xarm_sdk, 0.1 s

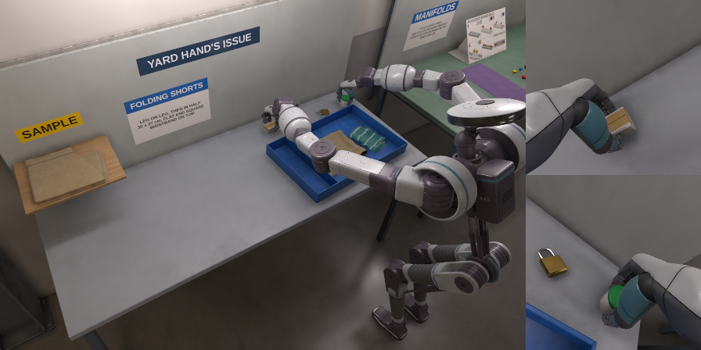R 999 -308 854, 0 0 -100, 100 3 0, 47, tips 22 21 154, 30 87 155, 6 89 155. L 1068 199 854, 1 -1 -100, -100 4 -1, 48, tips 21 -21 153, 30 -89 155, 6 -89 155. Base. Camera -302 1318 2328, 54 -42 -73, -59 -80 2
right.set_servo_cartesian([999.3, -307.9, 853.9, -179.9, 0.0, 91.4])
right.set_gripper_position(336)
right.move_thumb(21.6, 20.6, 153.5)
right.move_index(29.8, 87.0, 154.9)
right.move_middle(5.6, 89.0, 155.0)
left.set_servo_cartesian([1068.2, 199.0, 853.9, -179.6, -0.4, -92.4])
left.set_gripper_position(342)
left.move_thumb(21.1, -21.0, 153.3)
left.move_index(29.9, -89.4, 154.5)
left.move_middle(6.2, -89.3, 155.0)
base.move(0.0, 0.0, 0.0)

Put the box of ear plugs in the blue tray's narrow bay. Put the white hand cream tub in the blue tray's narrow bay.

right.set_servo_cartesian([999.4, -308.0, 853.8, -179.9, 0.1, 91.4])
right.set_gripper_position(233)
right.move_thumb(21.6, 24.6, 152.5)
right.move_index(29.8, 85.0, 153.9)
right.move_middle(5.6, 87.0, 154.0)
left.set_servo_cartesian([1068.4, 198.9, 853.9, -179.6, -0.4, -92.4])
left.set_gripper_position(221)
left.move_thumb(22.1, -29.3, 152.3)
left.move_index(29.9, -85.3, 153.5)
left.move_middle(6.2, -87.6, 154.0)
